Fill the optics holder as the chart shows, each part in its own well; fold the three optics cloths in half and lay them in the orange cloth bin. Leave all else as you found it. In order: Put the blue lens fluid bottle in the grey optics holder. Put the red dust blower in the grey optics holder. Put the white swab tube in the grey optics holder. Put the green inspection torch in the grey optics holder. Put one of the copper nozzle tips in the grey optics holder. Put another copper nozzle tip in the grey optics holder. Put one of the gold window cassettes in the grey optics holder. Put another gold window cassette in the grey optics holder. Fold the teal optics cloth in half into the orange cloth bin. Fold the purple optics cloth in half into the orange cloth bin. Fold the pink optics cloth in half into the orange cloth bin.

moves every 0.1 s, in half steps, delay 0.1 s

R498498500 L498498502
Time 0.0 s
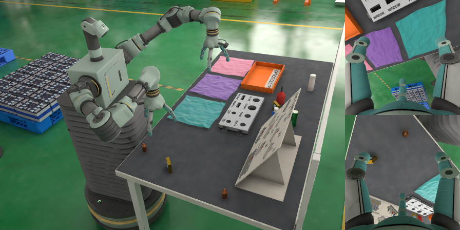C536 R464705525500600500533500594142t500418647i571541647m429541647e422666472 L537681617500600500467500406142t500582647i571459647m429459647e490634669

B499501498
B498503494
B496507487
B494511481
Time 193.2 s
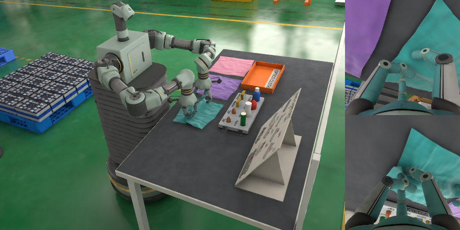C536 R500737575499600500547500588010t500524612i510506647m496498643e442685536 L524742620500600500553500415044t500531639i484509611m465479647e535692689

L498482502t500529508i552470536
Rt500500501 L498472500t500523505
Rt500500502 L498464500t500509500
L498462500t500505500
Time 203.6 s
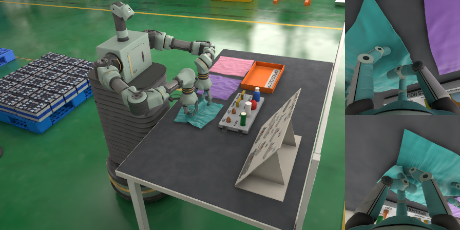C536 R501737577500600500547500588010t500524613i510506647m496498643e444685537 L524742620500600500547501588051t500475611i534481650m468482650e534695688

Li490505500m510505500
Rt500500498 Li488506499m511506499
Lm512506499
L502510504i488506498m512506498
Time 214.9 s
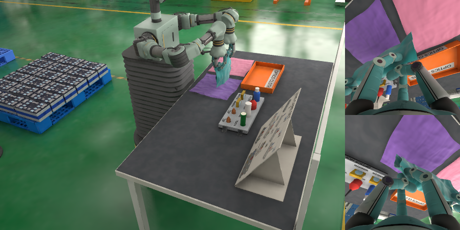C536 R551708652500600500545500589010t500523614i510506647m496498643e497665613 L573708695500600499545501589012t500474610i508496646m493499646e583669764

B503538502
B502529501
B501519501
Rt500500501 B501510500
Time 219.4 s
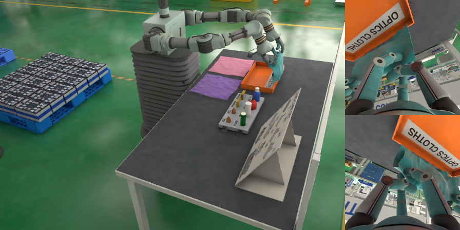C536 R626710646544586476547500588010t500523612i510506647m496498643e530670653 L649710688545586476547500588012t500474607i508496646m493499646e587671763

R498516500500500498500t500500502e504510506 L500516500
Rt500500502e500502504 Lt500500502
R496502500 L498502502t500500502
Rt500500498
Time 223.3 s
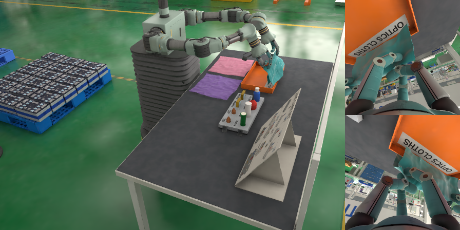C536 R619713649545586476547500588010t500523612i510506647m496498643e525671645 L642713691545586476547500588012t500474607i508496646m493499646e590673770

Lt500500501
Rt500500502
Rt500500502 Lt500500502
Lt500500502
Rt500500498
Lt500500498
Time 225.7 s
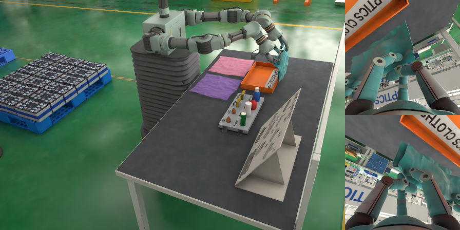C536 R633705641557576470547500588010t500523614i510506647m496498643e529670652 L656705684557576469547500588012t500474608i508496646m493499646e587671763

R512538492t500500498e510526514 L512538492
R504540496e506524510 L504540496498500496500t500500498
R498538500 L498538500
R496532502 L496530502
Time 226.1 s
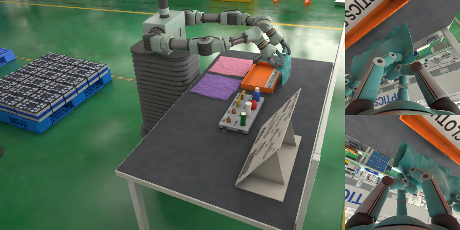C536 R635711640559575469547500588010t500523612i510506647m496498643e530673652 L658711682559574468547500588012t500474608i508496646m493499646e587675762

R494526502 L496526504
R496518502t500500501 L496518502
R494512502 L496512502t500500501
Rt500500502
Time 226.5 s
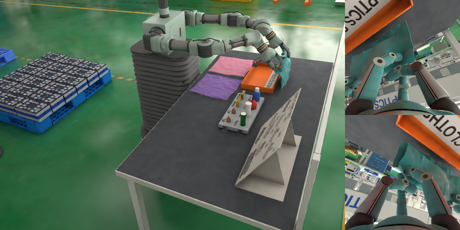C536 R635715640559575468547500588010t500524612i510506647m496498643e530676652 L658715683559574468547500588012t500474607i508496646m493499646e588678763

Rt500500502 L496502502t500500502
R496498500 Lt500500502
R496498500t500500498
Lt500500498
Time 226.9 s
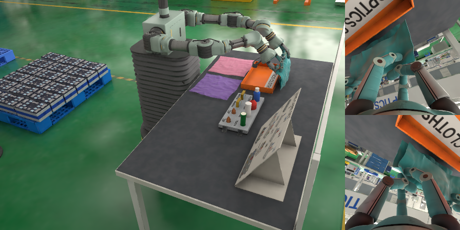C536 R635716640559575468547500588010t500524612i510506647m496498643e530676652 L657716683559574468547500588012t500474609i508496646m493499646e588678763

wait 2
R494500502 L494500502
R490504504t500500501 L492504504502500502500
R486510504 L488510504t500500501
R482514504502500502500t500500502 L484514506
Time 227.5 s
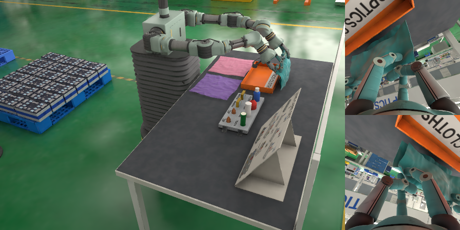C536 R634717641559575468547500588010t500524612i510506647m496498643e529677651 L657717683559575469547500588012t500474607i508496646m493499646e588678763

R480520506502500504500 L480520506502500502500t500500502
R476524506502500504500 L476524508502500504500t500500502
R474524510502500504500t500500498 L474524510502500506500
R470524512502500504500 L470524512502500506500t500500498
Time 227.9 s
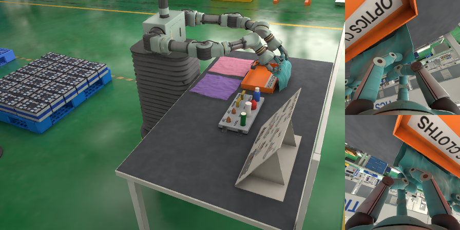C536 R632720641557576469547500588010t500523614i510506647m496498643e527678648 L654720684558576469547500588012t500474610i508496646m493499646e588680765

R468522514504500506500 L468522514502500506500
R466520514504500506500 L468520516504500506500
R468518516504500506500 L468518516
R468518518504500506500t500500501 L468518516504500506500
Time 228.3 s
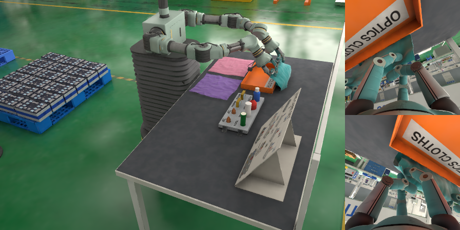C536 R627724643555578471547500588010t500523612i510506647m496498643e525680645 L650724686555578471547500588012t500474607i508496646m493499646e589682768

R468518516502500506500 L468518518
R466516518502500506500t500500502 L468516518504500506500t500500501
R466516518502500506500 L466516518502500506500t500500502
R466514518504500506500 L466514518502500506500
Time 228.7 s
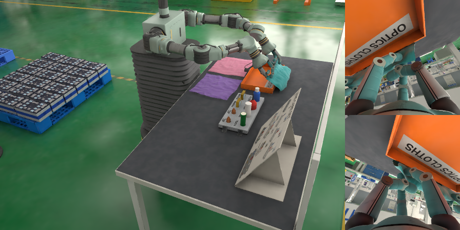C536 R623727646553580472547500588010t500523613i510506647m496498643e523681642 L645727688553580472547500588012t500474608i508496646m493499646e590683772

R466514516t500500498 L466514518502500506500
R466514518504500506500 L466514518504500506500t500500498
R464514518 L466514518
R464512518502500506500 L466512518504500504500
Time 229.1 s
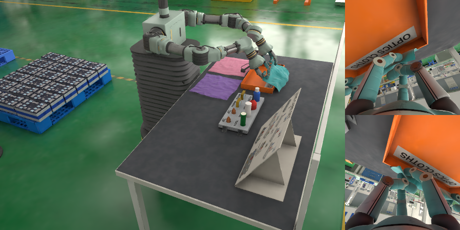C536 R617730649550582473547500588010t500524612i510506647m496498643e521681639 L640730691550582473547500588012t500474608i508496646m493499646e591684775

R464512518502500504500 L464512518502500506500
R466510518502500506500t500500501 L464510518502500506500
R464510518504500506500 L464510520502500506500t500500501
R464510518t500500502 L464510520
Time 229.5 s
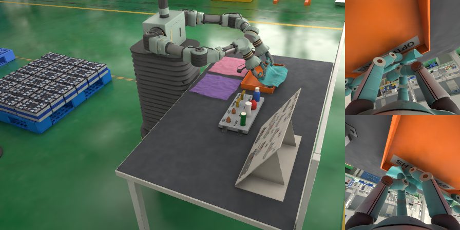C536 R612733651548584474547500588010t500524612i510506647m496498643e519682637 L635732694548584474547500588012t500474607i508496646m493499646e591684778

R464510520504500504500t500500502 L464510520504500504500t500500502
R466510520502500504500 L464508518504500504500t500500502
R468508516502500504500t500500498 L468506518
R470506514502500504500 L472506514502500504500t500500498
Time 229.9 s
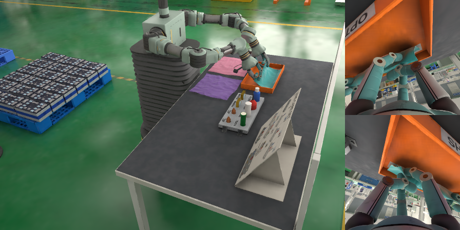C536 R607735654546585475547500588010t500523614i510506647m496498643e517682635 L630734697546585476547500588012t500474610i508496646m493499646e592685781

R476504512502500504500 L476504512
R480502510 L480504510t500501498
R484502508 L486502508500500502500
Rt500500501 L490500506
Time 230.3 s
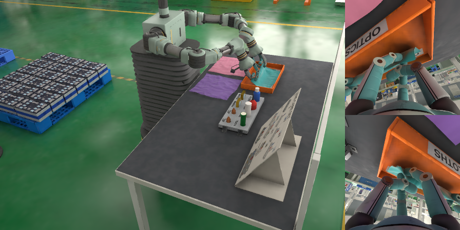C536 R603736656545586476547500588010t500524612i510506647m496498643e516682634 L626736698545586476547500588012t500475607i508496646m493499646e592685783

R492498504
Rt500500502 Lt500500501
Lt500499502
hold
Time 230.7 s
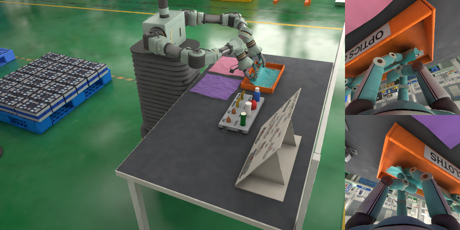C536 R602736657544586476547500588010t500523613i510506647m496498643e516682634 L625736699544586476547500588012t500475608i508496646m493499646e592685783

Rt500500498
Lt500500498
hold
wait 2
Rt500500501
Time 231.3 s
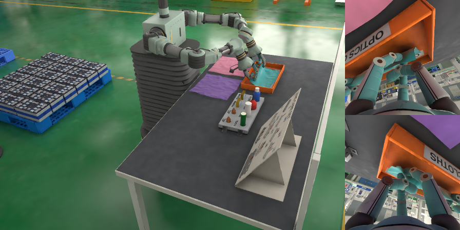C536 R602736656544586476547500588010t500524612i510506647m496498643e516682634 L625736699544586476547500588012t500474607i508496646m493499646e592685783

R500498500 Lt500500501
Rt500500502
Lt500500502
Lt500500502
Rt500500499
Rt500500498 Lt500500498
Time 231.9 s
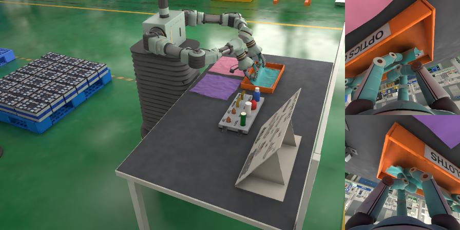C536 R603736656544586476547500588010t500524613i510506647m496498643e516683634 L625736699544586476547500588012t500474609i508496646m493499646e592685783

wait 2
R498492502 L496492500
R498488502 L496488500
R498484502t500500501 L496484500t500500501
R498484500t500500502 L498484502
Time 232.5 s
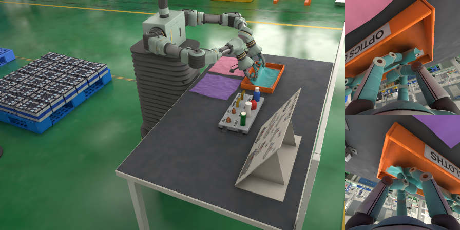C536 R603735656544586476547500588010t500524612i510506647m496498643e516682634 L625735699544586476547500588012t500474607i508496646m493499646e592684783

R498488500 L498488502t500500502
Lt500500502
Rt500500499
Rt500500498 Lt500500498
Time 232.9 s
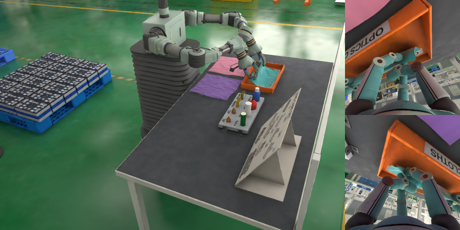C536 R603734656544586476547500588010t500524613i510506647m496498643e516681634 L625734699544586476547500588012t500474609i508496646m493499646e592684783

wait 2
Li506496500m495494500
Rt500500501
Lt500500501i506496500m495494500
Rt500500502 Li506496499m494496499
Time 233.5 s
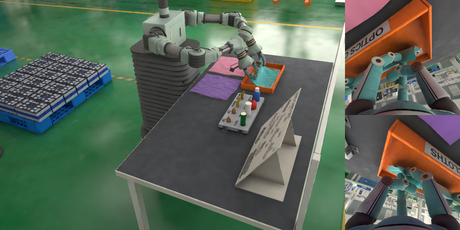C536 R603734656544586476547500588010t500524612i510506647m496498643e516681634 L625734699544586476547500588019t500474607i512493646m489494646e592684783

Lt500500502i507496500m493496500
Lt500500502i508496500m492496500
Rt500500498 Lt500500503i509495501m491495501
Li510494501m490495501
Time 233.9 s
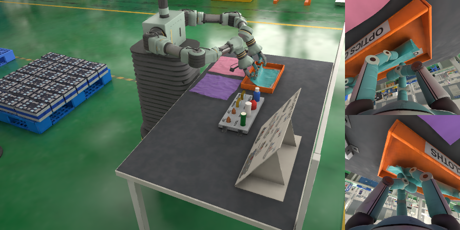C536 R603734656544586476547500588010t500524614i510506647m496498643e516681634 L625734699544586476547500588030t500474609i520489646m482490645e592684783

Li510494501m490494501
Li510494500m490494500
Li509495500m490494500
Rt500500501
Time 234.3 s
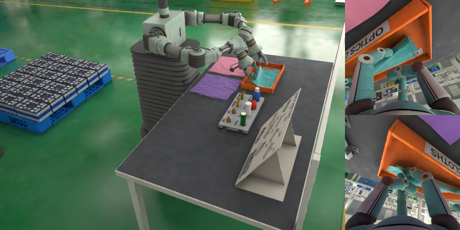C536 R603734656544586476547500588010t500524612i510506647m496498643e516681634 L625734699544586476547500588048t500474611i531482647m470483646e592684783

hold
Rt500500502
Ri507504500m492509504
Rm495507500
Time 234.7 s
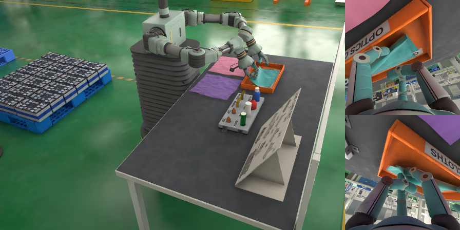C536 R603734656544586476547500588010t500524613i510506647m496498643e516681634 L625734699544586476547500588055t500474611i535480647m465480646e592684783

Rt500500498m495506500
Ri507504499m493505500
Ri506504499m491506502
Ri507504499m490506502
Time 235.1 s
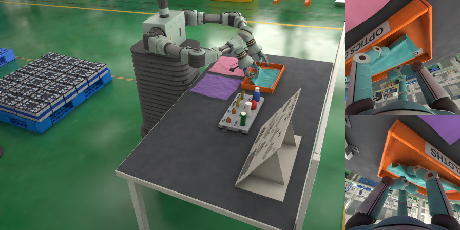C536 R603734656544586476547500588024t500524612i518511646m487507644e516681634 L625734699544586476547500588055t500474611i536480647m465480646e592684783

Ri509505500m490506502
Rt500500501i509505501m490506502
Ri510506500m489506501
Rt500500502i510506500m489506501
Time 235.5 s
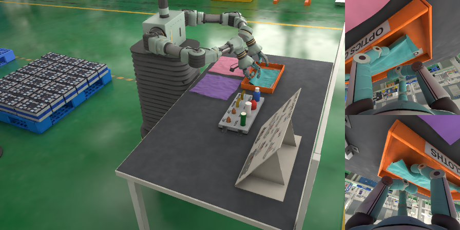C536 R603734656544586476547500588041t500524612i528516647m475514646e516681634 L625734699544586476547500588056t500474611i536480647m465480646e592684783

Rm490506500
Rt500499502m492505500
Rt500499503m495503500
hold
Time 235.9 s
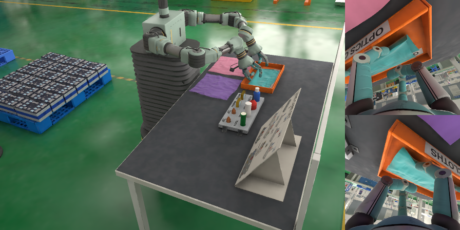C536 R603734656544586476547500588053t500523614i535520647m466520646e516681634 L625734699544586476547500588055t500474611i536480647m465480646e592684783

hold
R492488504 L494488502
R488478506502500502500t500500499 L488478506502500502500
R480464510t500501498 L480464510
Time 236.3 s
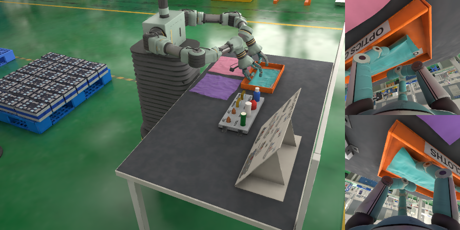C536 R602733657544587476547500588054t500523616i535521647m464521646e516680634 L625733699544587476547500588055t500474611i536480647m465480646e592683783

R472452514502500504500t500500497 L472452514502500504500
R462442520502500506500 L462442520502500506500
R452436526504500508500t500499497 L452436524504500508500
R444438532506500512500t500500497 L444438530506500512500
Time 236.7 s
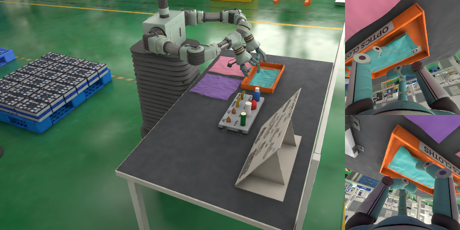C536 R597725659542588478547500588054t500523613i535521647m464521646e515675632 L620725702542588477547500588056t500474611i536480647m465480646e592677785

R436446533510500516500 L436446533510500516500
R436456531510500520500 L436456533512500518500
R440466529510500520500 L440464531510502518500
R450474526508500516500 L450474526510500516500
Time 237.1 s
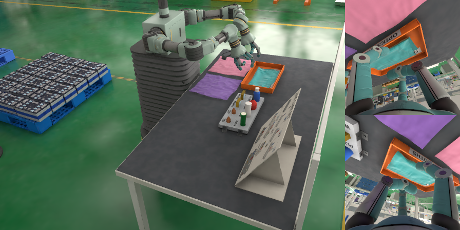C536 R588718665534592482547500588054t500523611i535521647m464521646e513668631 L610718707534592482547500588055t500474611i536480647m465480646e592671787

R460480522506500514500t500500501 L460480522508500514500
R470484516504500510500t500500502 L470486516506500510500
R480488512504500506500t500500502 L480488512
R486492508t500500502 L486492506502500504500
